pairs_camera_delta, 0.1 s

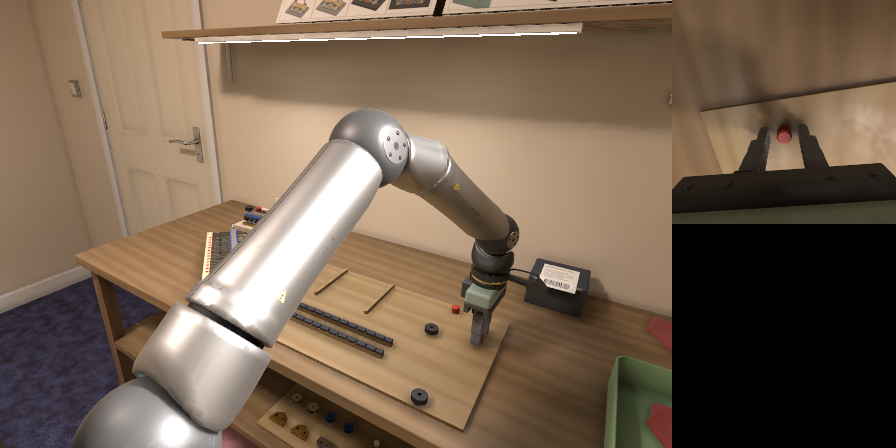R 294 224 819, 0 93 38, -61 30 -73, 34. Base. Camera 1343, 0 -92 -38

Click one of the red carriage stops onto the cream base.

grip=-34
